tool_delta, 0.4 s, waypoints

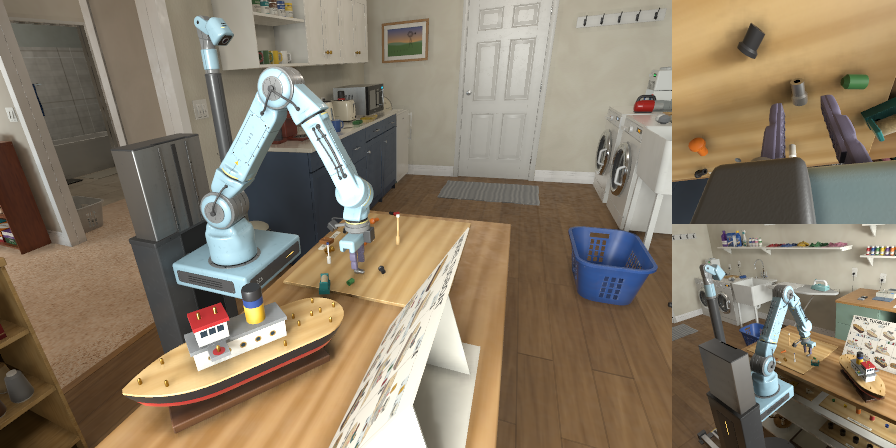R 37 500 935, 4 100 -2, -46 0 -89, 35. Base. Camera 1390, -2 39 92, 100 6 0

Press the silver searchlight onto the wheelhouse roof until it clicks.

R500504511500499499500 B500500500
